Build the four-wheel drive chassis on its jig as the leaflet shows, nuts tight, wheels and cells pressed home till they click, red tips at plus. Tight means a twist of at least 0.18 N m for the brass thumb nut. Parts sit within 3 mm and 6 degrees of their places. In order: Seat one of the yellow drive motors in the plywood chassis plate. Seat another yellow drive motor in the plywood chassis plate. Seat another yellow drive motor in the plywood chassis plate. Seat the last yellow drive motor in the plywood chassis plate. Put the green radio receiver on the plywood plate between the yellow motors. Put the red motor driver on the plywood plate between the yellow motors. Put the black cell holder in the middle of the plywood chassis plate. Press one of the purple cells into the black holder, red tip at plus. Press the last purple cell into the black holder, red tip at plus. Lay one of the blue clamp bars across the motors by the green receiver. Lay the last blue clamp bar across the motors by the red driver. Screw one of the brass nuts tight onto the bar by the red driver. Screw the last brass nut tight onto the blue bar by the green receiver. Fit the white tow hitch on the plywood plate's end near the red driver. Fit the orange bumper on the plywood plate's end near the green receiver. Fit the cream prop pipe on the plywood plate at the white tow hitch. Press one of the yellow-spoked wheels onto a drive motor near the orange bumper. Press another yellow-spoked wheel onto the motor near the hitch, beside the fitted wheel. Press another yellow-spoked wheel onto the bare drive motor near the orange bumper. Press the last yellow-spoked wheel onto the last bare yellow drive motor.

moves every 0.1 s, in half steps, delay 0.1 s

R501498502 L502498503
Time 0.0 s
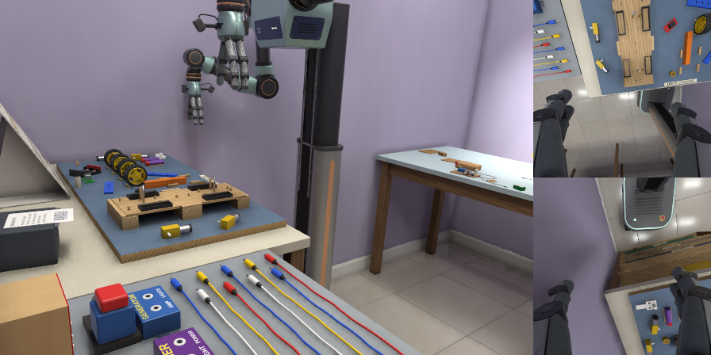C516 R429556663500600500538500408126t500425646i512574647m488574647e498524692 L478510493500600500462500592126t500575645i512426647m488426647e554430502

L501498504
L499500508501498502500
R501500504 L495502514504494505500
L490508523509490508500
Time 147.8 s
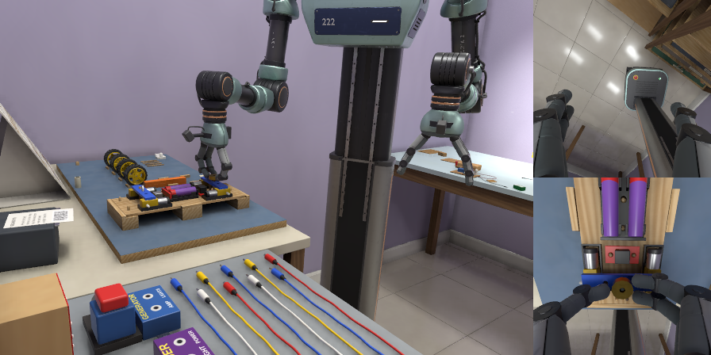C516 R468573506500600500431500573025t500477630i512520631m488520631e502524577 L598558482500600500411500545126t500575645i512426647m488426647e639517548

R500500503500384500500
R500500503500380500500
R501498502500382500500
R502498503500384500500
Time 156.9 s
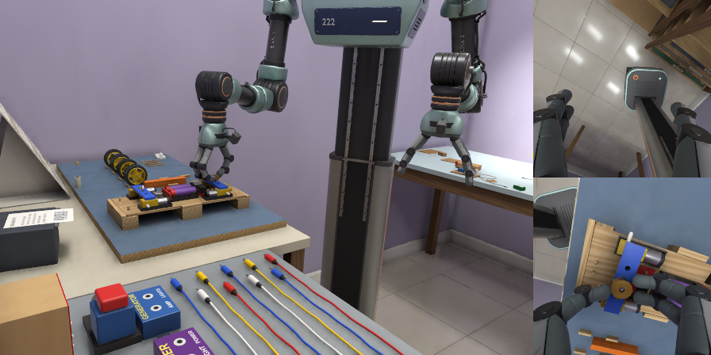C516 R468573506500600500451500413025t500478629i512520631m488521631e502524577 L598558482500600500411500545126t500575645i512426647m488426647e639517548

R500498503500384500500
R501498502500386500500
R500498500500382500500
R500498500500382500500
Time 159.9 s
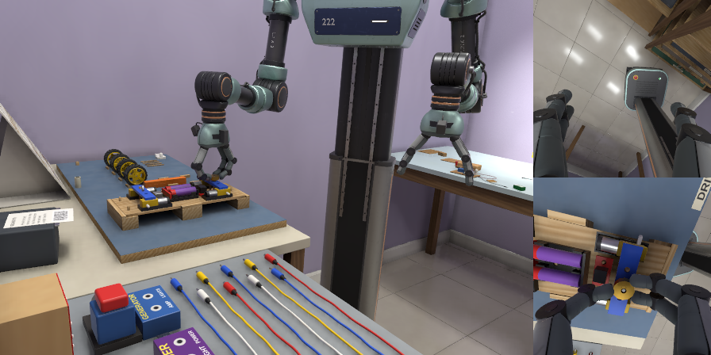C516 R467573506500600500566500575019t500482630i512517631m488518631e502524577 L598558482500600500411500545126t500575645i512426647m488426647e639517548

R501500502500564500500t500507495i500493496m500493496
R501498502500590500500t500511494i500491495m500491495
R501498502500606500500
R501498502500616500500i500490496m500490496
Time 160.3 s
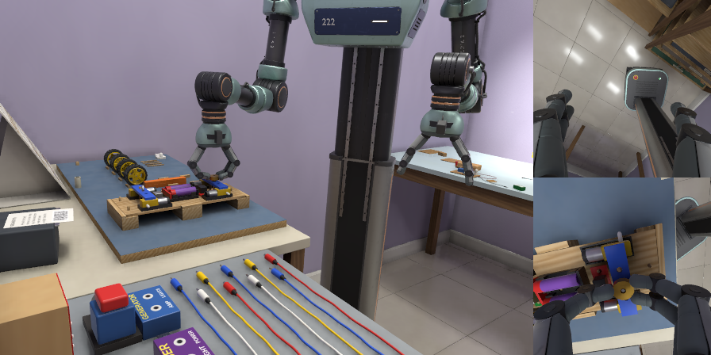C516 R467573506500600500595500532018t500482629i512517630m488517630e502524577 L598558482500600500411500545126t500575645i512426647m488426647e639517548

R501498502500616503500
R501498502500614503500
R501498502500614500500i500490495
R498498501500614500500
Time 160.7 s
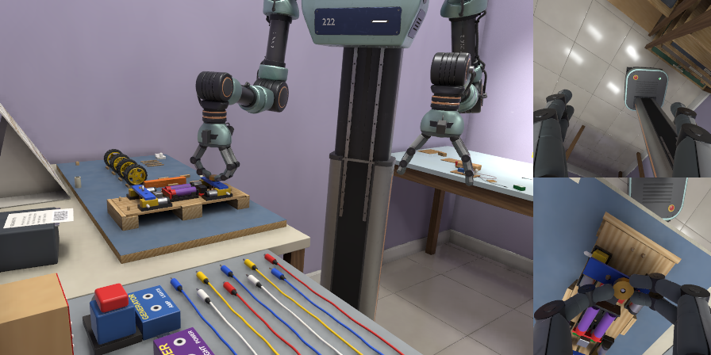C516 R468573506500600500587500451017t500482629i512516631m488517631e502524577 L598558482500600500411500545126t500575645i512426647m488426647e639517548

R498498501500618500500
R500498500500618500500
R500500500500614500500
R500500500501614502500
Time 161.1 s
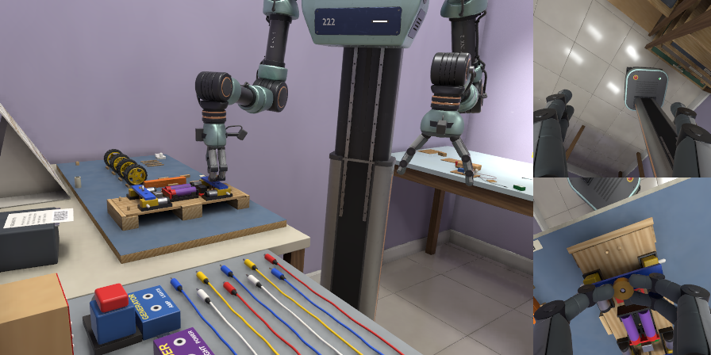C516 R468573506501600500521500402017t500482629i512516631m488517631e502524577 L598558482500600500411500545126t500575645i512426647m488426647e639517548

R498498501501614502500
R498500501500614500500
R498500501500616500500
R500500500500616500500
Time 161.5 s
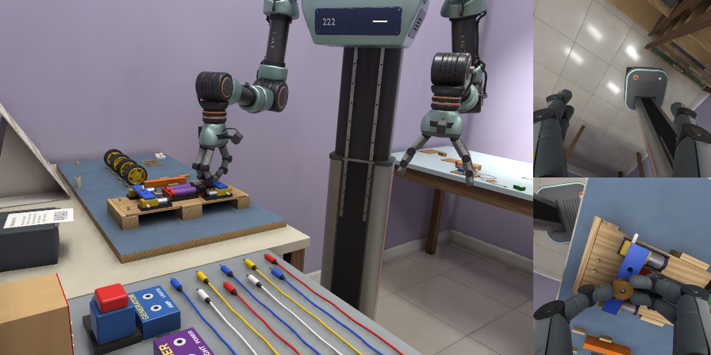C516 R468573506500600500442500418017t500482629i512516631m488517631e502524577 L598558482500600500411500545126t500575645i512426647m488426647e639517548

R500500500500618500500
R500500500500616500500
R500500500500614500500
R500500500500616500500
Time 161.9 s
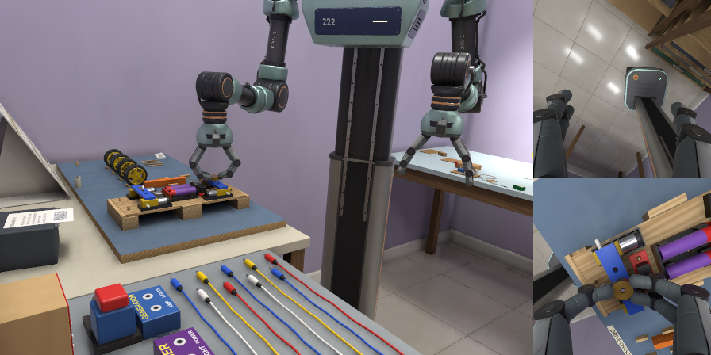C516 R468573506500600500401500489017t500482629i512516631m488517631e502524577 L598558482500600500411500545126t500575645i512426647m488426647e639517548

R500500500500616500500
R498500501500618500500
R498500501500614500500
R498500501500614500500
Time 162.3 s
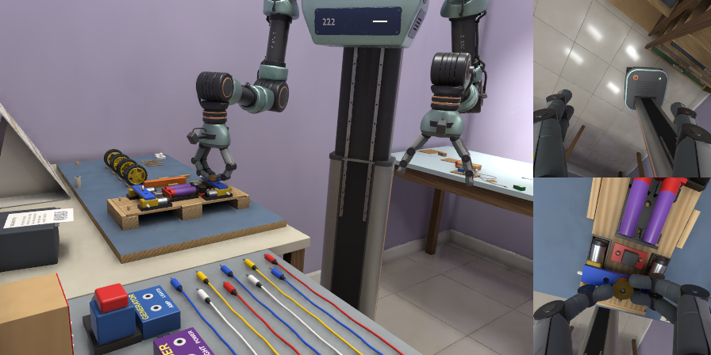C516 R468573506500600500426500567017t500482629i512516631m488517631e502524577 L598558482500600500411500545126t500575645i512426647m488426647e639517548

R498500501500616500500
R498500501499614498500
R498500501500608500500
R498500501500570500500
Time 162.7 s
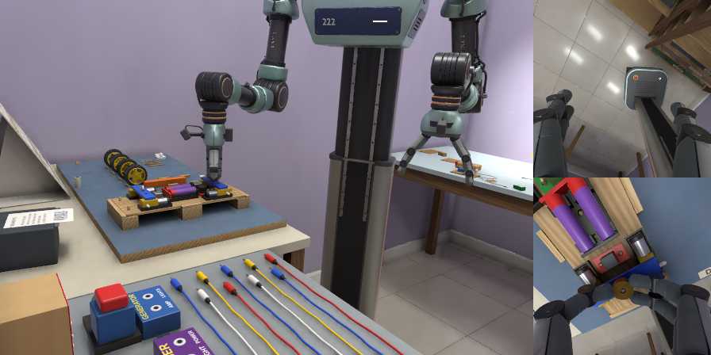C516 R468573506500600500500500600017t500482629i512516631m488517631e502524577 L598558482500600500411500545126t500575645i512426647m488426647e639517548

R501500502498526501500
hold
hold
R500500500500496500500t500508496i500493496m500493496
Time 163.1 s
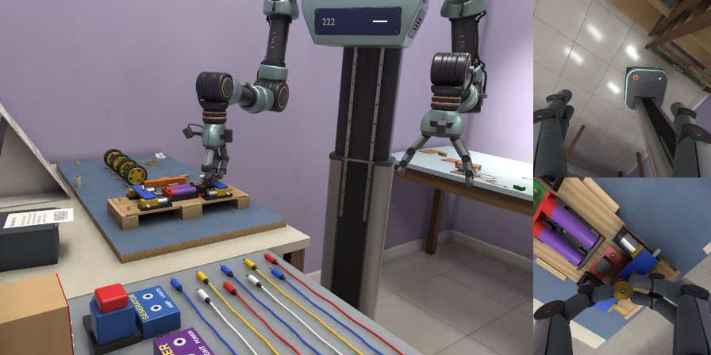C516 R468573506500600500521500598017t500482629i512516631m488517631e502524577 L598558482500600500411500545126t500575645i512426647m488426647e639517548

R500500500500488500500t500503499i500497499m500497499
R501498502500466500500t500499500i500501500m500501500
R501498502500442500500t500498500i500502500m500502500
R501500502500414500500t500497500i500503500m500503500
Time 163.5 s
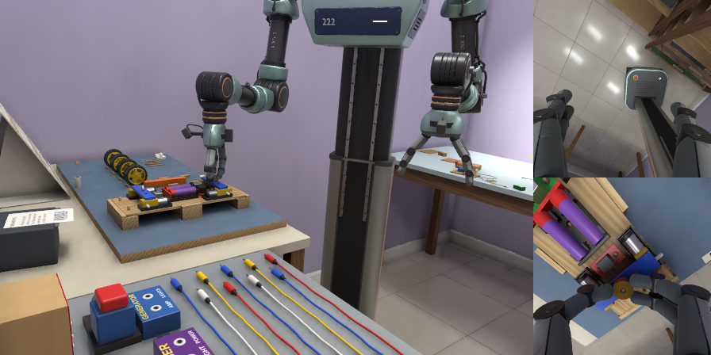C516 R468573506500600500504500600019t500481629i512517631m488517631e502524576 L598558482500600500411500545126t500575645i512426647m488426647e639517548

R501500502499396498500
R502498503499386498500t500498500m500502500
R501498504500382500500t500499500i500502500
R501498504500384500500i500501500
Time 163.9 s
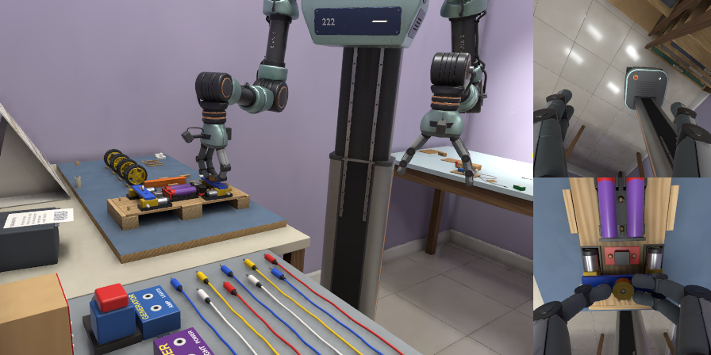C516 R468573506500600500434500575024t500478629i512520631m488520631e502524577 L598558482500600500411500545126t500575645i512426647m488426647e639517548

R501498502500384500500
R501498502500382500500
R501498502500382500500
R501498502500382500500
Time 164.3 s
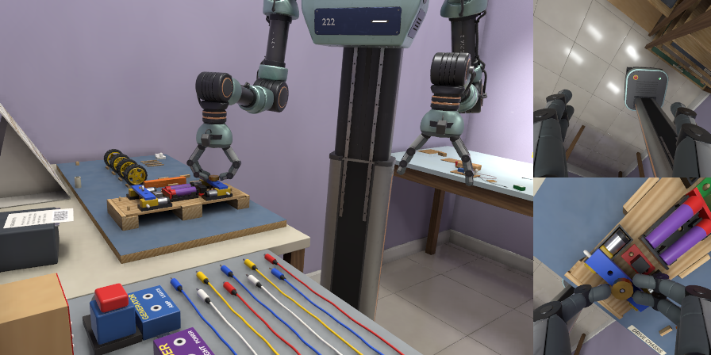C516 R468573506500600500400500500025t500478629i512520631m488520631e502524577 L598558482500600500411500545126t500575645i512426647m488426647e639517548

R500498503500384500500
R500500503499384498500
R500500503499384498500
R500498503500382500500
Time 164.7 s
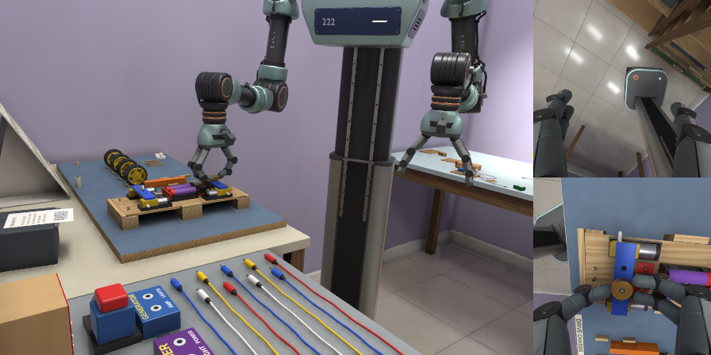C516 R468573506501600500434500425025t500478629i512520631m488520631e502524577 L598558482500600500411500545126t500575645i512426647m488426647e639517548

R500498503500384500500
R501498502500382500500
R500498503500384500500
R500498503500382500500
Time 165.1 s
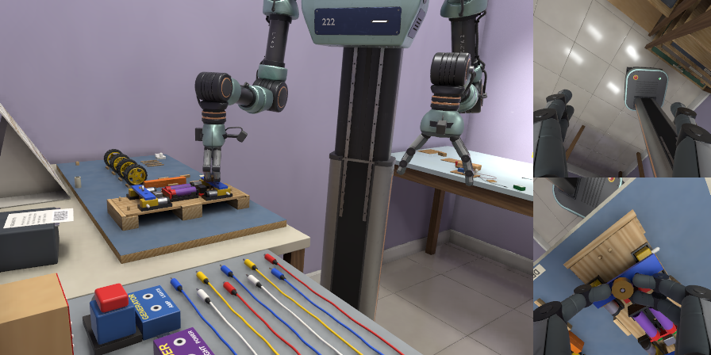C516 R468573506500600500512500401025t500478629i512520631m488520631e502524577 L598558482500600500411500545126t500575645i512426647m488426647e639517548

R498498501500382500500
R500498500500382500500
R500498500500384500500
R501500502500382500500
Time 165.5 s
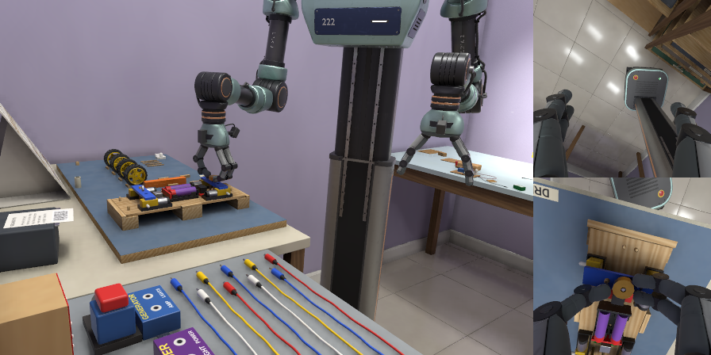C516 R467573506500600500583500444025t500478629i512520631m488520631e502524577 L598558482500600500411500545126t500575645i512426647m488426647e639517548

R501500502500382500500
R501498502500382500500
R501498502500384500500
R503498500500384500500
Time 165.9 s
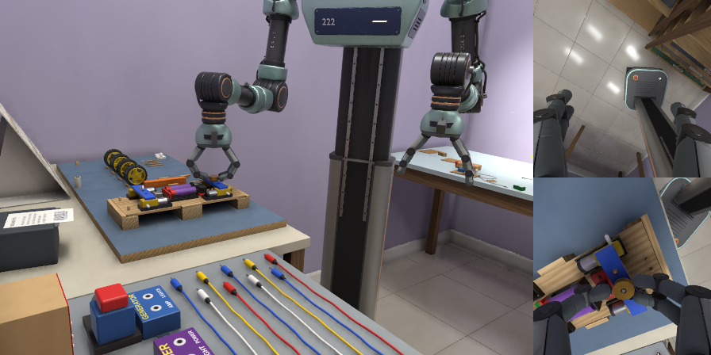C516 R467573506500600500596500527025t500478629i512520631m488520631e502524577 L598558482500600500411500545126t500575645i512426647m488426647e639517548

R503498500500392500500
R501498502500430500500
R501498502500472500500
hold
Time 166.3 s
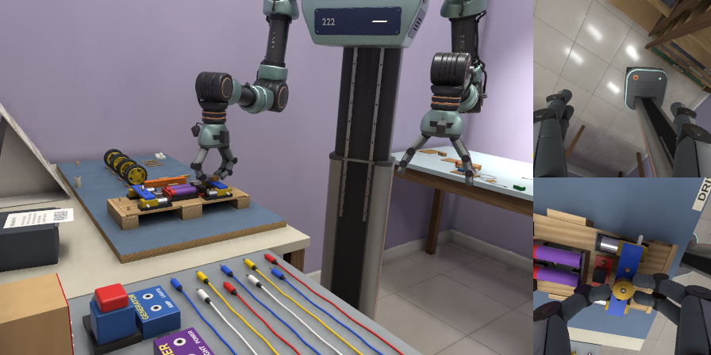C516 R467573506500600500563500577025t500478629i512520631m488520631e502524576 L598558482500600500411500545126t500575645i512426647m488426647e639517548

hold
Rt500505501i500495500m500495500
R501498502499504498500
R501498502499508498500t500505500i500494499m500495499
R500498503500516500500t500499499i500499499m500499499
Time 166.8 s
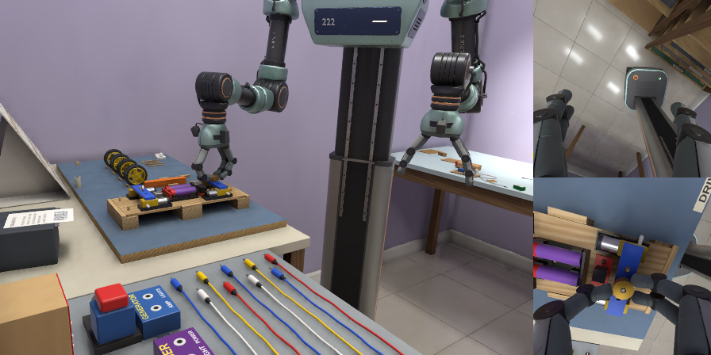C516 R468573506500600500563500577019t500481630i512518631m488518631e502524577 L598558482500600500411500545126t500575645i512426647m488426647e639517548

R500500503498538501500t500503497i500496498m500496498
R501500502498564501500t500508495i500493496m500493496
R501498502500592500500t500511494i500491495m500490495
R501498502500608500500i500492496
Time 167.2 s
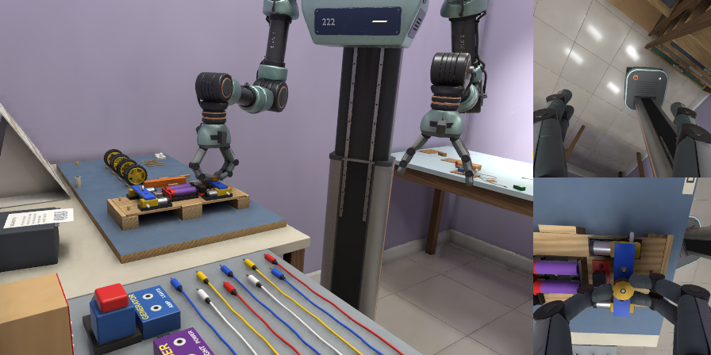C516 R468573506500600500582500557017t500481629i512516630m488516630e502524577 L598558482500600500411500545126t500575645i512426647m488426647e639517548

R501496502500612500500t500511495i500491496m500491496
R501496502500616500500
R501496502500616500500
R501496502498616501500
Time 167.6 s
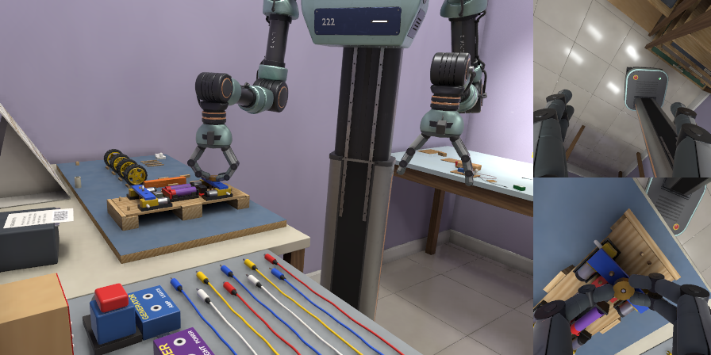C516 R467573506500600500598500481016t500483629i512516630m488516630e502524577 L598558482500600500411500545126t500575645i512426647m488426647e639517548

R501496502498616501500
R501496502500618500500
R501496502500616500500
R501496502500616500500
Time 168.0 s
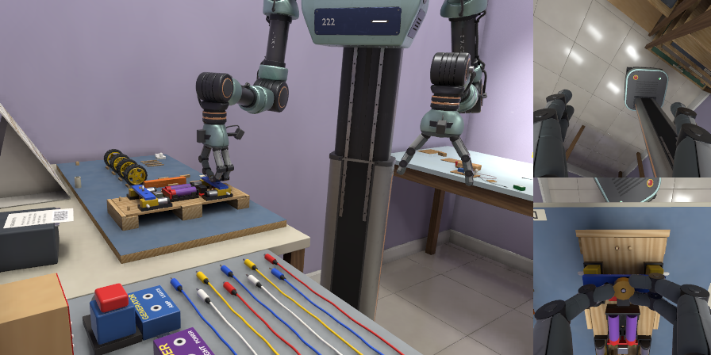C516 R468573506500600500551500414016t500483629i512516630m488515630e502524577 L598558482500600500411500545126t500575645i512426647m488426647e639517548

R501496502498616501500
R500496500498616501500
R500498500500616500500
R500498500500614500500
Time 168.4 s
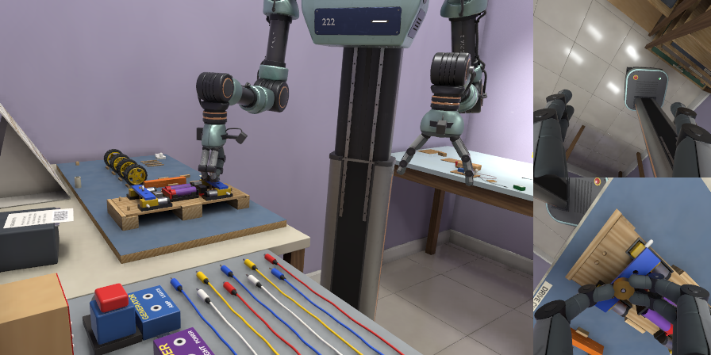C516 R468573506499600500469500405016t500483629i512516630m488515630e503524577 L598558482500600500411500545126t500575645i512426647m488426647e639517548

R500496500500616500500
R500496500498616501500
R499496498498616501500
R499498498500614500500
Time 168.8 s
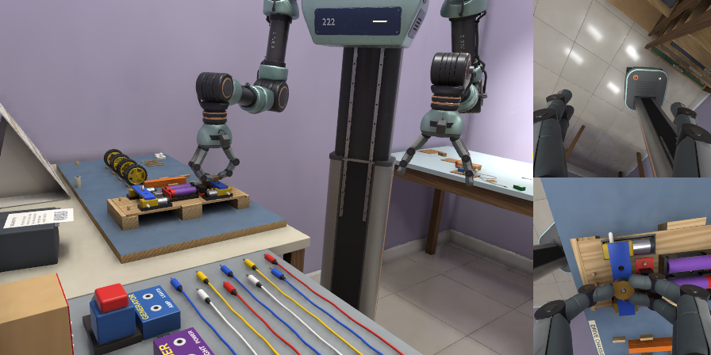C516 R468573506500600501408500460016t500482629i512516630m488515630e502524577 L598558482500600500411500545126t500575645i512426647m488426647e639517548

R499496498500616500500
R499496498500616500500
R500498500500616500500
R500498503500616500500
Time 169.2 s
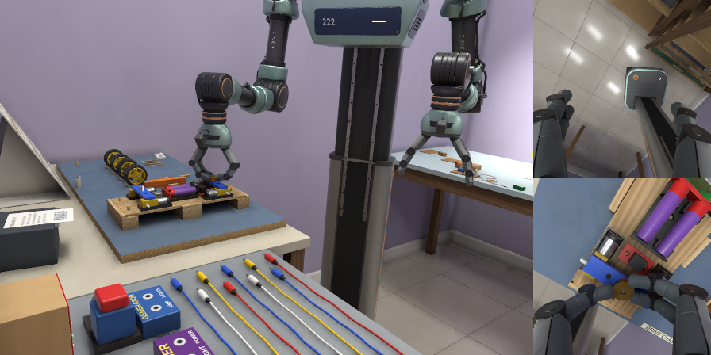C516 R468573505501600500409500541016t500482629i512514631m488516631e502524576 L598558482500600500411500545126t500575645i512426647m488426647e639517548

R500496503498618501500
R500496503501616502500
R500496503500614500500
R501496502500610500500
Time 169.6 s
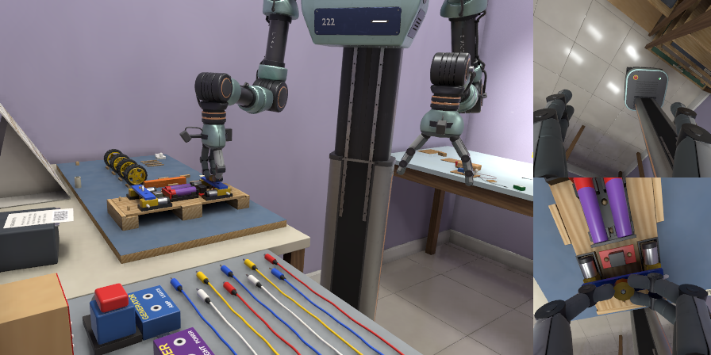C516 R468573505500600500470500595016t500483629i512514631m488516631e502524577 L598558482500600500411500545126t500575645i512426647m488426647e639517548

R501498502500570500500
R502498503500528500500
R504496502i500494496m500488494
hold
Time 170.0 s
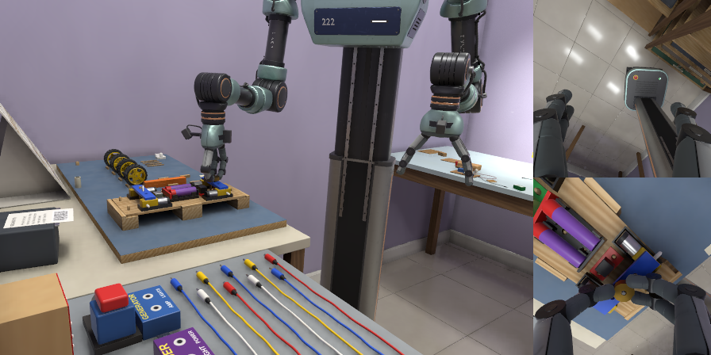C516 R467574505500600500521500598015t500483629i512513630m488517631e502524577 L598558482500600500411500545126t500575645i512426647m488426647e639517548

Rt500507496i500496497m500491496
R504496502500498500500t500503499i500499499m500497499
R504496502500490500500t500499500i500501500m500501500
R504496502500468500500t500498500i500502500m500502500
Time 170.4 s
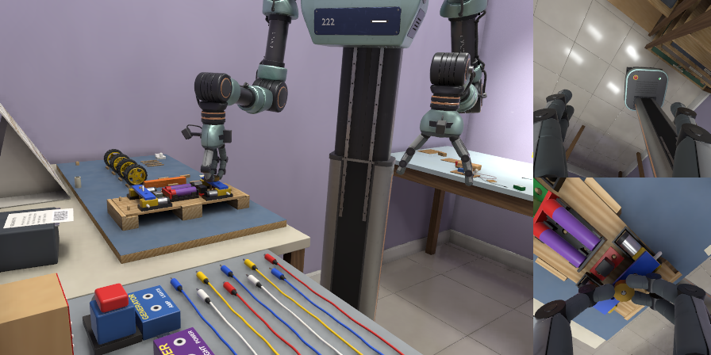C516 R467573505500600500519500598016t500483629i512513631m488518631e502524577 L598558482500600500411500545126t500575645i512426647m488426647e639517548

R504498502500444500500t500497500i500504500m500503500
R502498503500418500500t500497500m500503500
R502498503500398500500t500497500i500503499
R501498502500388500500m500500499
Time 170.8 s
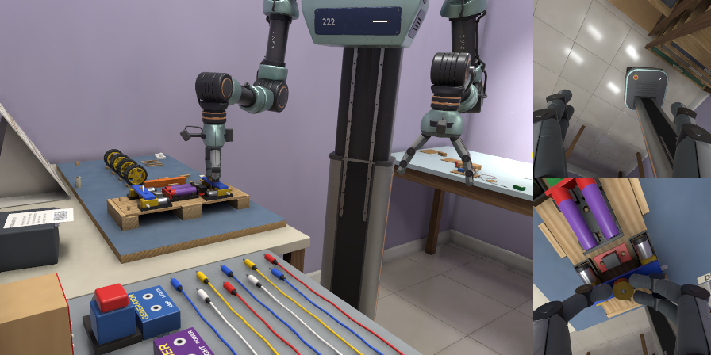C516 R468573505500600500472500596023t500479629i512517631m488521631e502524577 L598558482500600500411500545126t500575645i512426647m488426647e639517548

R501498502500388500500t500500499m500499500
R501498502500388500500t500501500i500503500
R502498503500386500500
R502498503500386500500
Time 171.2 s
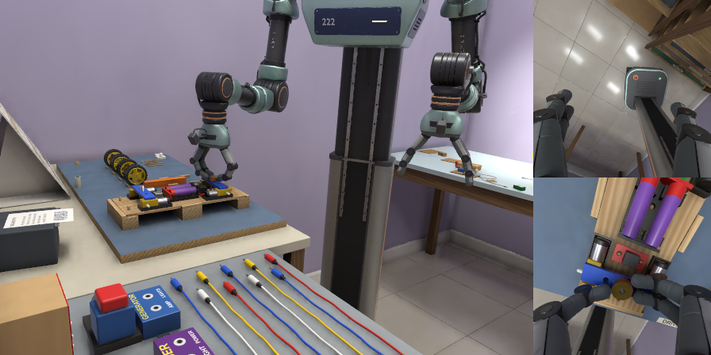C516 R468573505500600500411500546024t500478629i512519630m488521631e502524576 L598558482500600500411500545126t500575645i512426647m488426647e639517548

R501500504500386500500
R500500503500386500500
R500498503500388500500
R500498503500386500500
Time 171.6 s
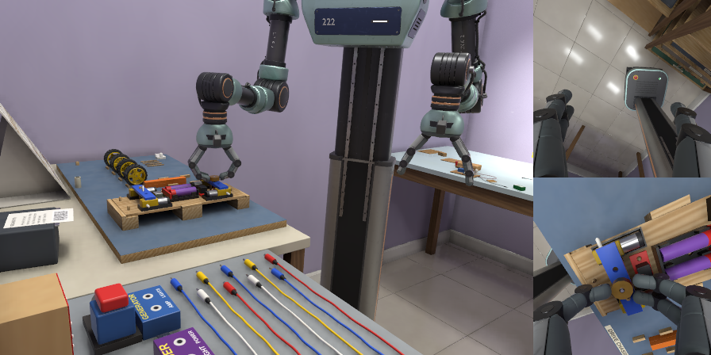C516 R468573506500600500406500466025t500479629i512520630m488521631e503524577 L598558482500600500411500545126t500575645i512426647m488426647e639517548

R500498503500388500500
R500498503500386500500
R500498503500388500500
R500498503500386500500
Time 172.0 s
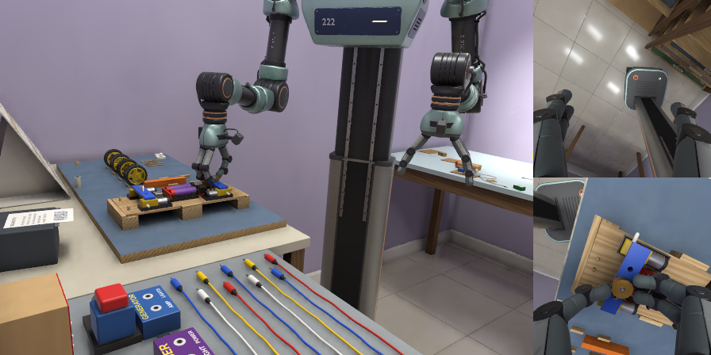C516 R468573506500600500462500408025t500479629i512521630m488521631e502524577 L598558482500600500411500545126t500575645i512426647m488426647e639517548

R500498500500388500500
R500498500500386500500
R500498500500388500500
R500498503500386500500
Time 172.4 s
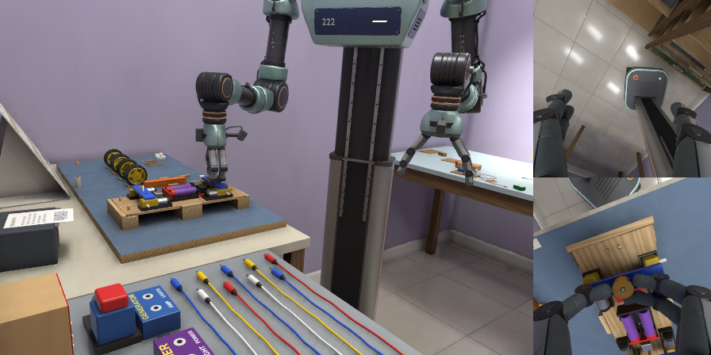C516 R468573506500600500541500409025t500479629i512521630m488521631e502524577 L598558482500600500411500545126t500575645i512426647m488426647e639517548

R500498503500386500500m500500499
R501498502500386500500
R500498500500388500500
R500500500500388500500
